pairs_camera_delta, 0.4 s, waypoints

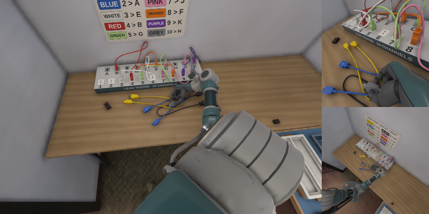R 72 -25 816, -45 85 26, -56 -50 66, 3, tips 16 33 122, 17 58 123, 6 43 72, -10 40 64, -21 40 58. Base. Head -45 57. Camera 693, 0 -54 -84

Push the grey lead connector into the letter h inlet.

position x=+1 y=+1 z=+0 rotation rx=+0.0 ry=+0.1 rz=+0.0 grip=+19 thumb thumb_x=-1 thumb_y=-7 thumb_z=+3 index index_x=-3 index_y=+13 index_z=+3 middle middle_x=+0 middle_y=+0 middle_z=+3 ring ring_x=+0 ring_y=+0 ring_z=+3 little little_x=+0 little_y=-1 little_z=+2 | base forward=+0 left=+0 turn_left=+0.0
